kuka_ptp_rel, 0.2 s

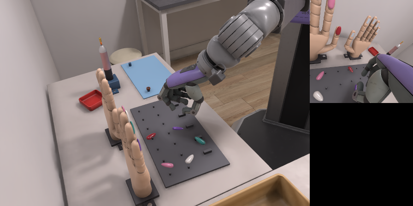R joints 10 85 117 -38 -70 85, 689 -220 884, 14 -3 -99, 10 -99 4, 3, tips 18 32 104, 18 63 105, 6 37 87, -9 31 78, -18 32 70. Torso joints 630. Base. Camera 1126 35 1312, -64 -47 -61, -52 85 -11

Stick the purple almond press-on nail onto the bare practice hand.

PTP_REL {A1 -0.63, A2 -0.53, A3 9.2, A4 -1.05, A5 -4.27, A6 8.16}
GRIP(3.4)
